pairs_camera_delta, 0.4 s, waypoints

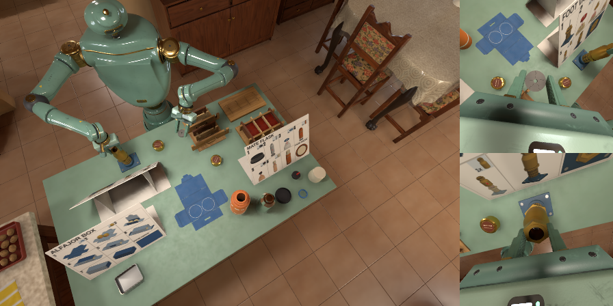R -623 -15 1206, -1 39 92, -89 41 -19, 42. L -243 -104 1111, -26 78 57, -90 -42 15, 41. Base. Camera 1303, 2 -40 -92

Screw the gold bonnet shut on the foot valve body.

R: position x=-2 y=+0 z=+0 rotation rx=-0.3 ry=+21.7 rz=+52.6 grip=-10 | L: position x=-1 y=+0 z=-1 rotation rx=+0.1 ry=+0.0 rz=+0.2 grip=-6 | base forward=+0 left=+1 turn_left=+0.0
